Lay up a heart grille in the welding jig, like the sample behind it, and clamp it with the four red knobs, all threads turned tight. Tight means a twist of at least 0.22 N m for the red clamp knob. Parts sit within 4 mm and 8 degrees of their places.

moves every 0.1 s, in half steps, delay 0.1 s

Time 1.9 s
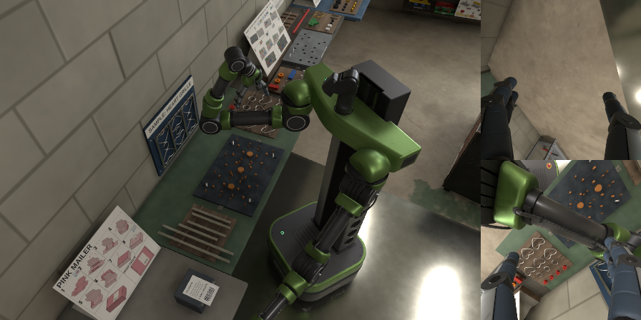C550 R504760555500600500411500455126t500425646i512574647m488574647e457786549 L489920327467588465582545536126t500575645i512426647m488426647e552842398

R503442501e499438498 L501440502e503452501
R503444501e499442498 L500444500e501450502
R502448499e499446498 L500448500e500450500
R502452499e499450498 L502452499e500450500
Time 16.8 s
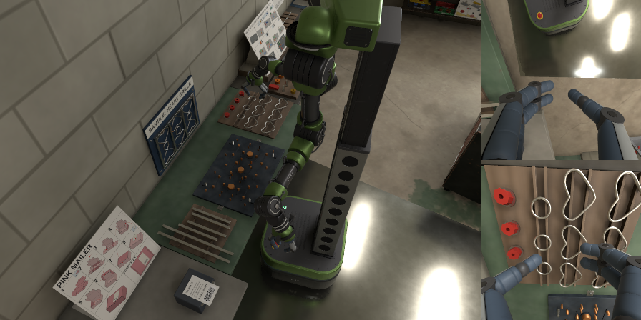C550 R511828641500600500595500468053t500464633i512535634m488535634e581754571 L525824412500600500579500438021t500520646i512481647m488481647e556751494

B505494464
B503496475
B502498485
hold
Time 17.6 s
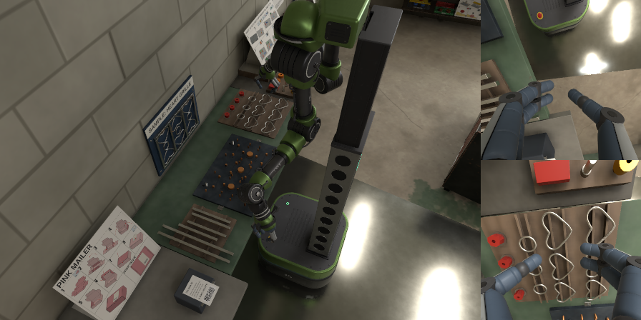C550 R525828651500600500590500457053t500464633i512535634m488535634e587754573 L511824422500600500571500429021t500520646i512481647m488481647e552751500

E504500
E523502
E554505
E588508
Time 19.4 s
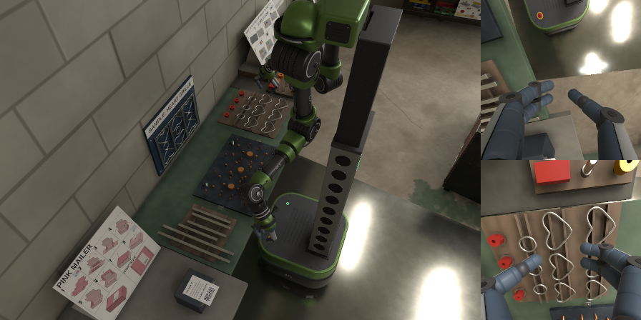C550 R525828651500600500590500457053t500464633i512535634m488535634e587754573 L511824422500600500571500429021t500520646i512481647m488481647e552751500

R506576517
R506574517
R506558513
R503532507
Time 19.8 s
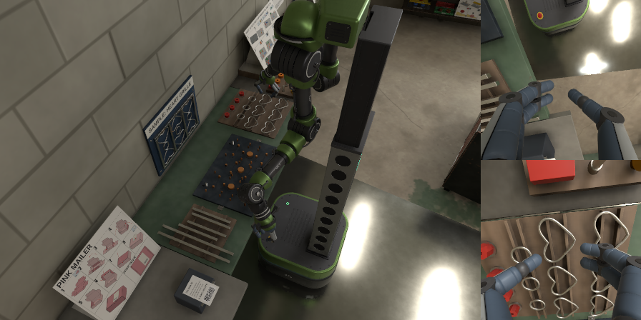C550 R526839654500600499590499457053t500464633i512535634m488535634e584754577 L511824422500600500571500429021t500520646i512481647m488481647e552751500

hold
hold
hold
R502510499501498502500
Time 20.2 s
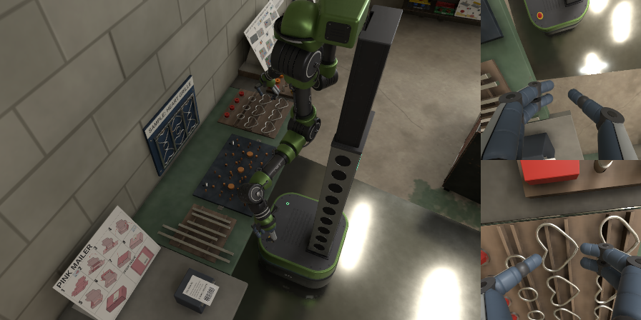C550 R526843655500600500590500457053t500464633i512535634m488535634e583754579 L511824422500600500571500429021t500520646i512481647m488481647e552751500

R501518497
R501524497
R499526498t500503497i500497497m500497497
R500524500t500503499i500498499m500498499
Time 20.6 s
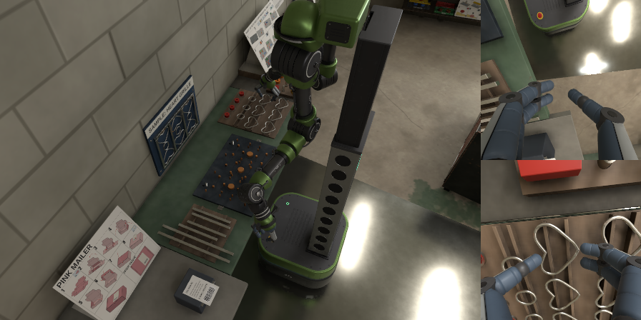C550 R526846655499600500591500458053t500464633i512535634m488535634e583754580 L511824422500600500571500429021t500520646i512481647m488481647e552751500

R500522500t500502497i500498497m500498497
R500516500t500503499i500498499m500498499
Rt500500498i500499498m500499498
R502506499t500503499i500498500m500498500
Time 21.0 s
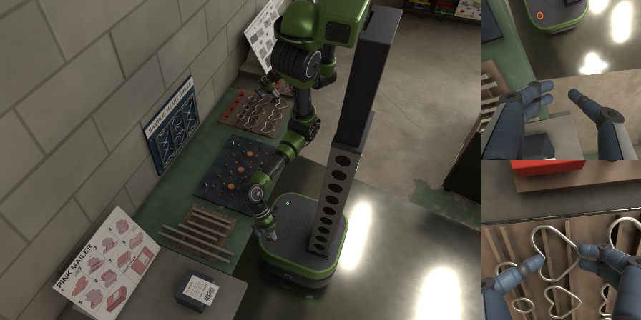C550 R526849655499600500591501458047t500468630i512532631m488532631e582754581 L511824422500600500571500429021t500520646i512481647m488481647e552751500

hold
Rt500504499i500496499m500497499
Rm500496499
Rt500504499
Rt500504499i500496499
Rm500496499
Rt500505499i500495499
hold
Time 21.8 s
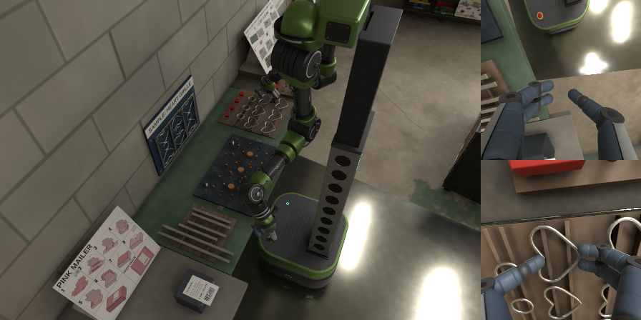C550 R526849655499600500591501458043t500470629i512530631m488530631e582754581 L511824422500600500571500429021t500520646i512481647m488481647e552751500

Rt500506498i500495498m500495498
hold
Rt500507497i500494498m500494498
R500502500
Rt500508497i500493498m500493498
R500494500
R500484500t500510496i500492497m500492497
R499470494500492500500
R498458486500480500500
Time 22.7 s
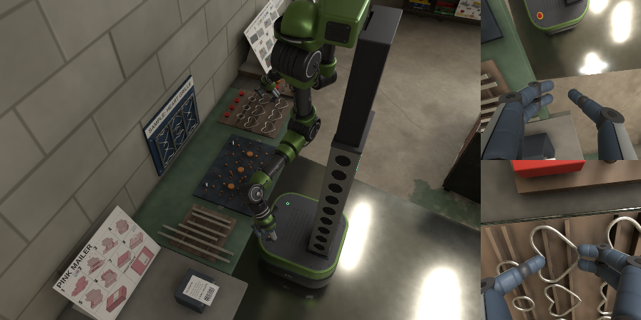C550 R526848655499600500591501458043t500470629i512530630m488530631e582754581 L511824422500600500571500429021t500520646i512481647m488481647e552751500

R495458471500462500500
R492468455500440500500
R489484439500418500500
R488494426500402500500
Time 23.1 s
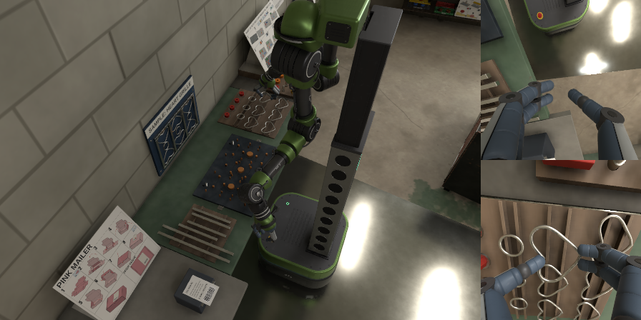C550 R525841649500600500599500483043t500470629i512530630m488530630e584754577 L511824422500600500571500429021t500520646i512481647m488481647e552751500

R485500421500394500500
R486502418500390500500
R485502416498388501500
R485502416498388501500
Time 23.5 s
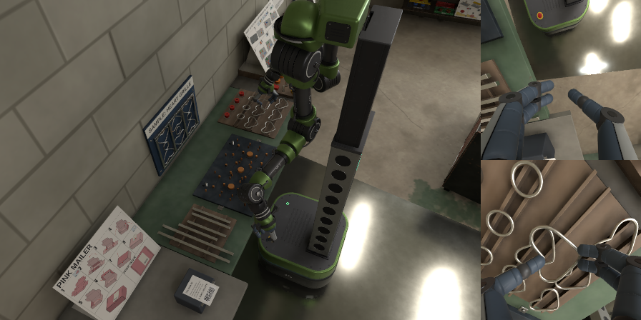C550 R523841635500600501589499545043t500470629i512530630m488530630e585754576 L511824422500600500571500429021t500520646i512481647m488481647e552751500

R485502416498388501500
R485502416499388498500
R485502416499388498500
R485502416499388498500
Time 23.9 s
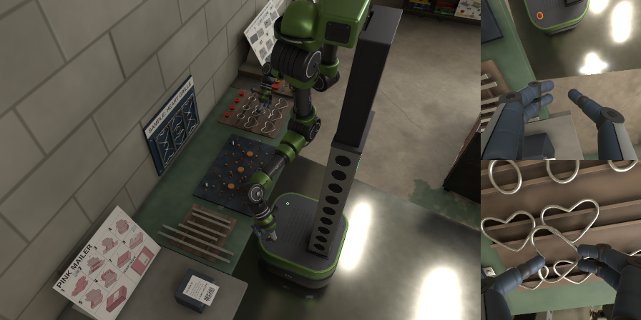C550 R520840620499600501541499591043t500470629i512530630m488530630e584754578 L511824422500600500571500429021t500520646i512481647m488481647e552751500

R485502416497388499500
R485502416497388499500
R486502418499388498500
R485502416500388500500
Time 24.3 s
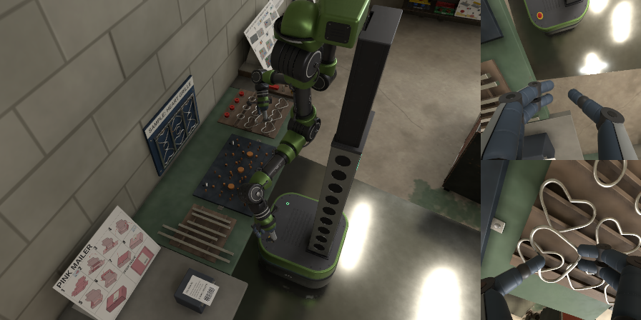C550 R518841606499600501474499597043t500470629i512530630m488530630e582754580 L511824422500600500571500429021t500520646i512481647m488481647e552751500

R485502416500388500500
R485500416501390502500
R486500418502390504500
R488500417502390508500
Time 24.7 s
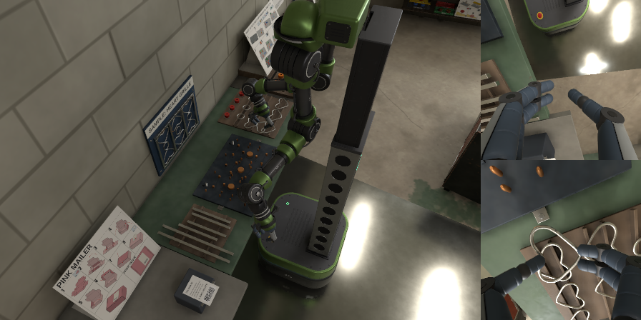C550 R515840591498600501419498559043t500470629i512530630m488530630e580754581 L511824422500600500571500429021t500520646i512481647m488481647e552751500

R488502417502388508500
R487502416503388505500
R485502416502388499500
R484502417504390494500
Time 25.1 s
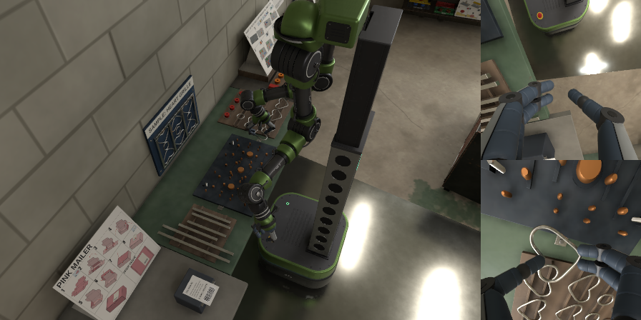C550 R512840577494600500400494494043t500470629i512530630m488530630e579754580 L511824422500600500571500429021t500520646i512481647m488481647e552751500

R484502417503390492500
R485502416503390492500
R487502416502390495500
R485500416501388497500
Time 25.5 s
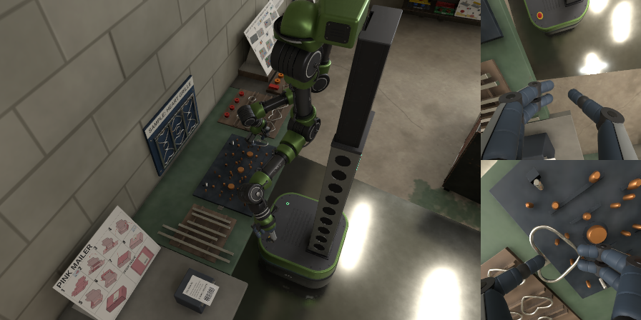C550 R510841562499600500425499433043t500470629i512530630m488530630e574754577 L511824422500600500571500429021t500520646i512481647m488481647e552751500

R487500416502388499500
R485500416500388500500
R487502416500390500500
R488502417500390500500
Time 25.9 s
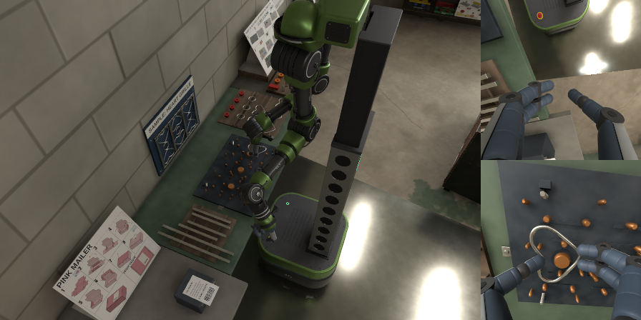C550 R507840547499600500484500401043t500470629i512530630m488530630e572753573 L511824422500600500571500429021t500520646i512481647m488481647e552751500

R488502417500390500500
R486502418500388500500
R486502418500390500500
R486500423498394501500
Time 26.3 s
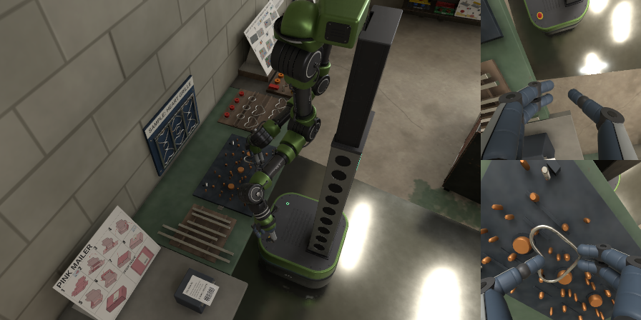C550 R505841533500600500549500413043t500470629i512530630m488530630e573753571 L511824422500600500571500429021t500520646i512481647m488481647e552751500

R488504431498408501500
R491512447498426501500
R496520462498450501500
R498526481498472501500
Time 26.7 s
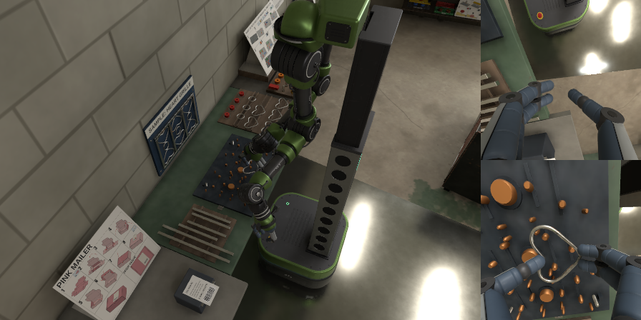C550 R502842521500600500587500451043t500470629i512530630m488530630e573753570 L511824422500600500571500429021t500520646i512481647m488481647e552751500

R500524491
hold
R500508500
R501504502500500500500
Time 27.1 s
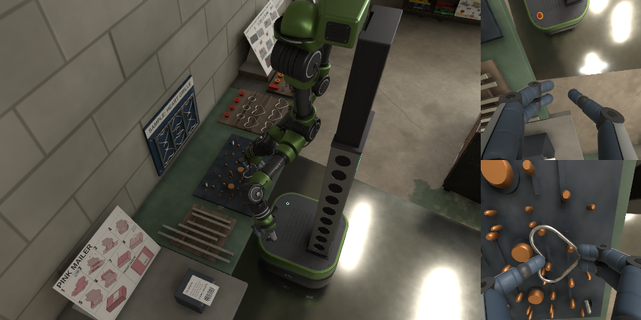C550 R502845519500600500591500458043t500470629i512530630m488530630e572753569 L511824422500600500571500429021t500520646i512481647m488481647e552751500

hold
hold
R501504502503500503500
R499508503504500505500
R499512503504500505500
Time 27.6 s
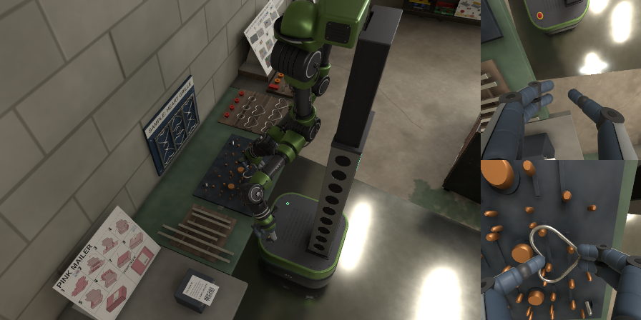C550 R502845519499600501591501458043t500470629i512530630m488530630e572753569 L511824422500600500571500429021t500520646i512481647m488481647e552751500

R498516501503502503500
R500520500
R500520500
R501518502
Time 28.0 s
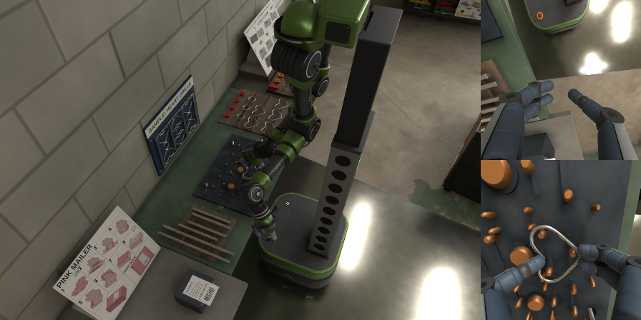C550 R502848520498600503590503457043t500470629i512530630m488530630e571753567 L511824422500600500571500429021t500520646i512481647m488481647e552751500

R501514502
R501510502
R500506500
hold
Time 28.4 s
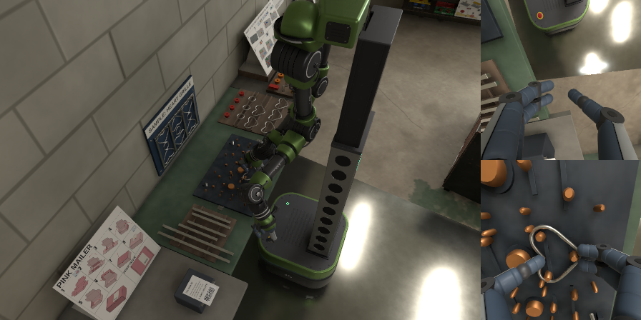C550 R502850520498600503590503457043t500470629i512530630m488530630e570752566 L511824422500600500571500429021t500520646i512481647m488481647e552751500

hold
Rt500508497i500494498m500494498
R502500499t500503499i500498499m500498499
Rt500499500i500501500m500501500
R502498499t500498501i500502501m500502501
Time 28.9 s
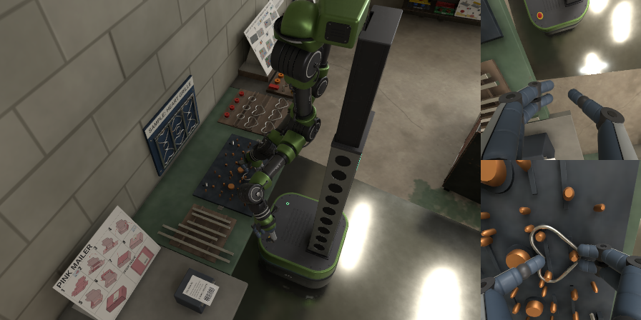C550 R502850520498600503590503457043t500470629i512530630m488530630e570752566 L511824422500600500571500429021t500520646i512481647m488481647e552751500

R501490502t500498501m500502501
R501480502t500499500i500501500m500501500
R502462504t500497503i500503503m500503503
R504448509t500497503
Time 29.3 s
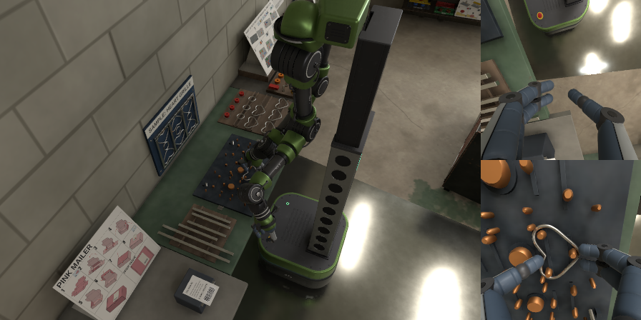C550 R502847520498600503590503457047t500468629i512532631m488532631e571753567 L511824422500600500571500429021t500520646i512481647m488481647e552751500

R509448529t500497503
R518458553
R530476588
R539490617499498498500
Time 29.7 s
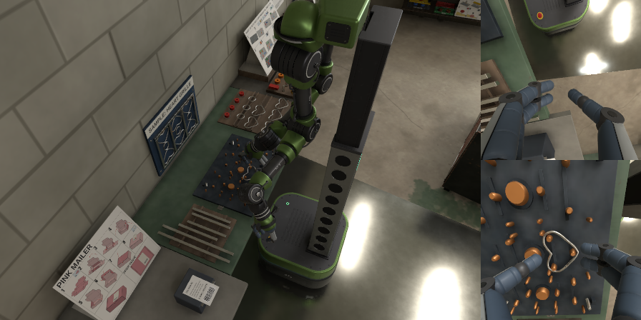C550 R504839526498600503590503457053t500464633i512535634m488535634e576754573 L511824422500600500571500429021t500520646i512481647m488481647e552751500

R545500640
R550502651
R552502655500500500500
R552502655
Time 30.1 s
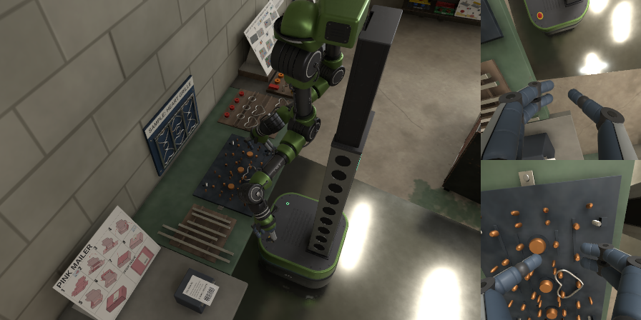C550 R511838550499600502591502458053t500464633i512535634m488535634e592754587 L511824422500600500571500429021t500520646i512481647m488481647e552751500

R551500653500500500500
R551500653500500500500
R548502647500500500500
R545504636
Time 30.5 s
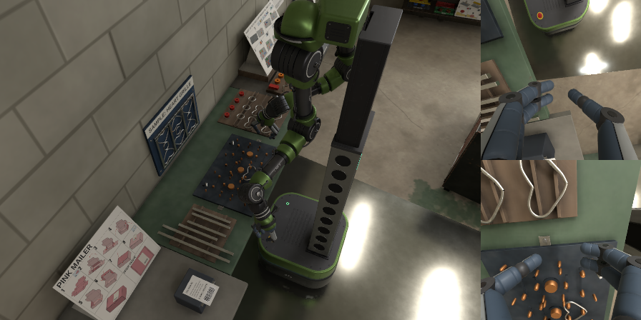C550 R520838577500600500591501458053t500464633i512535634m488535634e612749588 L511824422500600500571500429021t500520646i512481647m488481647e552751500

R533514610
R525524583
R515530551
R508530527500500500500
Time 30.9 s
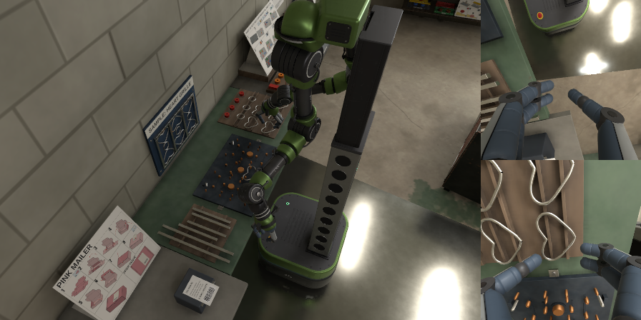C550 R526840595499600500591501458053t500464633i512535634m488535634e619747574 L511824422500600500571500429021t500520646i512481647m488481647e552751500

hold
hold
hold
hold
R500510500
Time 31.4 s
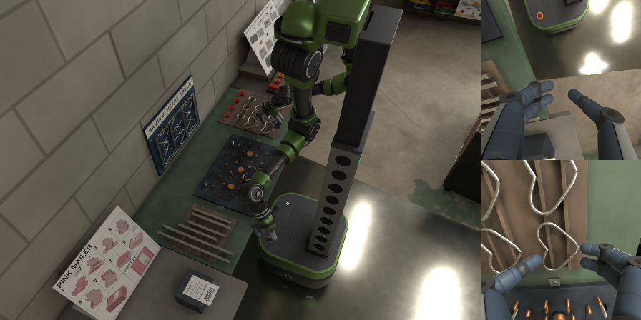C550 R527843597499600500591500458053t500464633i512535634m488535634e617747571 L511824422500600500571500429021t500520646i512481647m488481647e552751500

R500518500
R500526500
R500528500t500503497i500497497m500497497
R502526499t500503499i500497499m500498499
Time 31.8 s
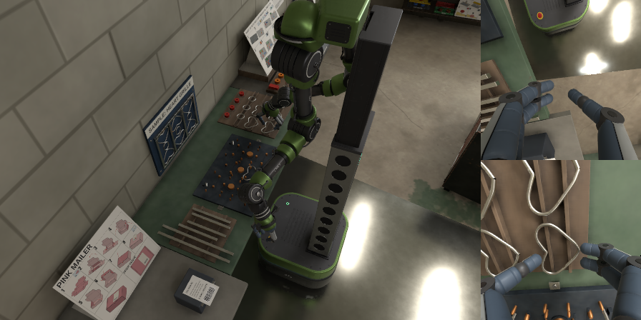C550 R527846597500600500591500458053t500464633i512535634m488535634e616748571 L511824422500600500571500429021t500520646i512481647m488481647e552751500

R500522500t500502497i500497497m500498497
R500516500t500503499i500498499m500498499
R500512500t500499500i500501500m500501500
Rt500504498i500498499m500497499
